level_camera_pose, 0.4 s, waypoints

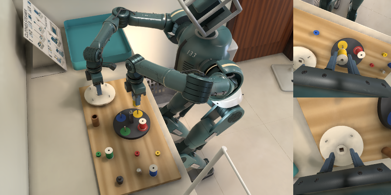R -234 970 952, 0 100 -1, 32 -1 -95, 48. L -45 914 827, -1 100 0, 39 0 -92, 29. Base. Camera 1045, 0 74 68, 100 0 0
R442743488500600499532499405048 L489729457499600500539500408029 B500500500

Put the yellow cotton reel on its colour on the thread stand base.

R442743488500600500531500405048 L490734458499600500538500408023
